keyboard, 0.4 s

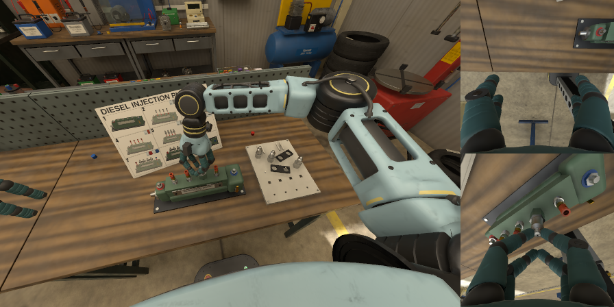R -104 417 267, -8 97 -23, 94 0 -35, 7, tips 19 -11 131, 19 12 131, -19 6 128, -19 -5 129. L -444 290 93, 0 100 0, 98 0 22, 112, tips 19 66 131, 19 -66 131, -19 -66 131, -19 66 131. Base. Head -13 52. Camera 596, 0 78 62, 100 0 0

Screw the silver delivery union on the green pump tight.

R> a8 f1 w9 e45 x7 index 0 0 -1
